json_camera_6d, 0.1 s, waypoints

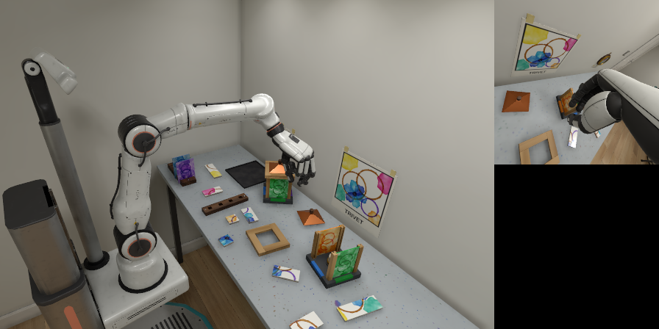R 182 53 1112, 1 90 44, 92 17 -35, 15, tips 22 48 177, 34 84 178, 9 85 178, -14 57 94, -30 56 85. Base. Camera 903, 2 -86 -51
{"arm": {"position": [0.182, 0.053, 1.112], "rotation": [0.389, -0.411, 0.824, 0.921, 0.169, -0.351], "gripper": 0.015, "thumb": [0.022, 0.048, 0.177], "index": [0.034, 0.084, 0.178], "middle": [0.009, 0.085, 0.178], "ring": [-0.014, 0.057, 0.094], "little": [-0.030, 0.056, 0.085]}, "base": [0.000, 0.000, 0.000]}

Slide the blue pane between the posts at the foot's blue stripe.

{"arm": {"position": [0.141, 0.036, 1.143], "rotation": [0.216, -0.448, 0.867, 0.976, 0.102, -0.190], "gripper": 0.015, "thumb": [0.022, 0.048, 0.177], "index": [0.034, 0.084, 0.178], "middle": [0.009, 0.084, 0.178], "ring": [-0.014, 0.057, 0.093], "little": [-0.030, 0.056, 0.085]}, "base": [0.000, 0.000, 0.000]}
